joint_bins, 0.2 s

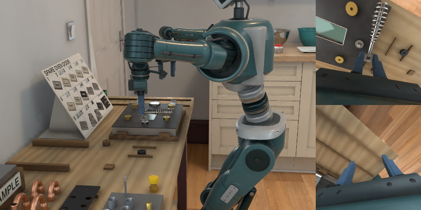R joints 74 67 -69 109 -94 97 67, 425 -330 127, 1 0 -100, -44 -90 0, 70. L joints 110 56 -114 130 94 -78 -87, 342 206 114, 0 1 -100, -36 93 1, 21. Torso joints 395. Base. Camera -225 1559 558, 33 -90 -28, -94 -34 -2

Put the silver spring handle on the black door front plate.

128 128 128 128 128 128 128 161 121 112 131 126 125 133 120 26 128 128 128 128
